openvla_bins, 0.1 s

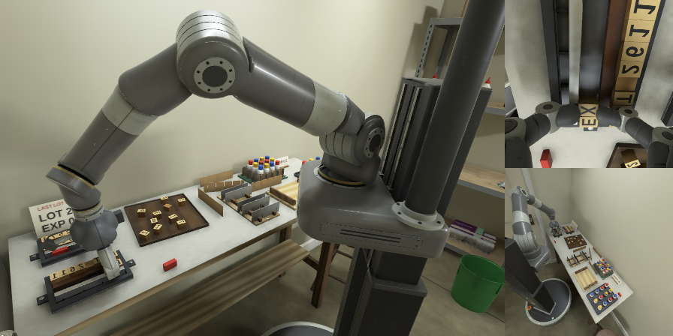R -376 256 724, -2 86 50, -64 -39 66, 18, tips 0 -22 158, 30 117 164, 0 19 160, -30 116 164. Base. Camera 571, 6 -92 -39

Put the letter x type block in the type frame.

128 128 128 128 128 128 31 128 127 128 128 128 128 128 130 129 128 128 128 128 128 128
